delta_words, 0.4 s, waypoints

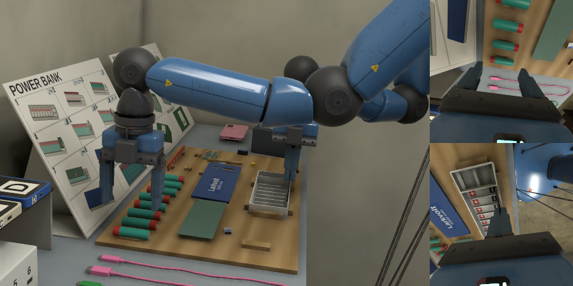R 192 373 1089, 0 100 -5, 98 0 -17, 2. L -120 352 842, 0 100 0, 98 0 -18, 78. Base. Camera 435, 2 28 96, 100 -7 0

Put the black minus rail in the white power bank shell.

R left 1 down 4 away 2 tipaway 0 close 2 L right 0 B500500500
